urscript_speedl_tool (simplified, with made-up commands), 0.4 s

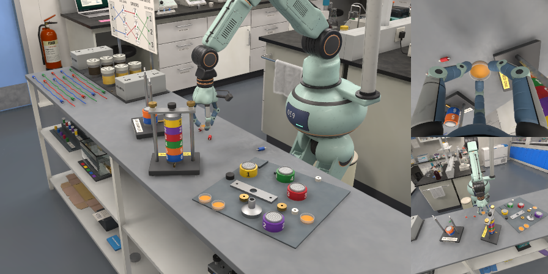R -12 663 1469, -1 100 -1, -77 -1 -64, 35, tips 0 -24 146, 22 13 146, -23 13 146. Base. Camera 783, -1 44 90, 100 2 0

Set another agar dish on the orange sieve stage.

speedl(in_tool([-0.239, -0.044, -0.025, 0.00, -0.01, -0.41]), a=5)
rq_move(219)
set_thumb([0.000, 0.000, 0.000])
set_index([0.000, 0.000, 0.000])
set_middle([0.000, 0.000, 0.000])
set_base([0.000, 0.000, 0.000])
